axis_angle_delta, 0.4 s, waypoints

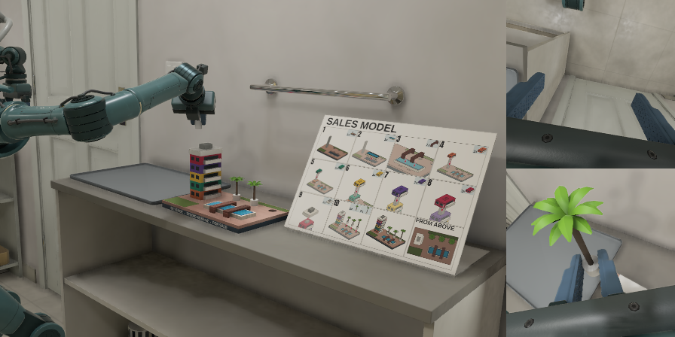R 535 -403 1031, 62 52 -59, 64 -77 0, 19. L 324 262 985, 0 0 -100, 0 100 0, 110. Base. Camera -482 -1540 1216, 72 66 -21, 68 -74 2

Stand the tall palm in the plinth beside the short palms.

right position: 0.7 -14.2 -3.4; rotation: -0.01 -0.02 -1.00 16.9; gripper: 1.0
left position: 0.0 0.0 0.0
base: 0.0 0.0 0.0
